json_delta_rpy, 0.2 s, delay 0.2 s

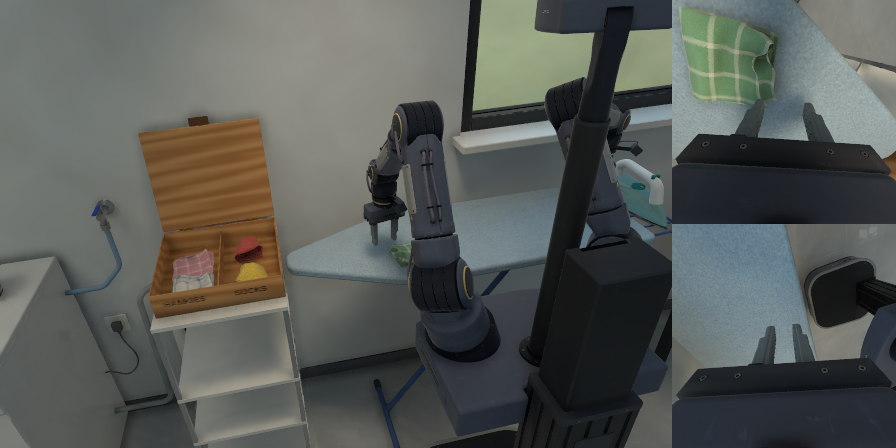R 375 -364 1042, 0 9 -100, -97 24 2, 22. L 471 209 944, 0 1 -100, -19 98 1, 51. Base. Camera -673 525 1745, 84 -13 -53, -19 -98 -7

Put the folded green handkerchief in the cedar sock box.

{"left": {"position": {"x": -3.5, "y": -26.6, "z": -0.3}, "rotation": {"roll": 0.0, "pitch": 0.5, "yaw": -2.6}}}
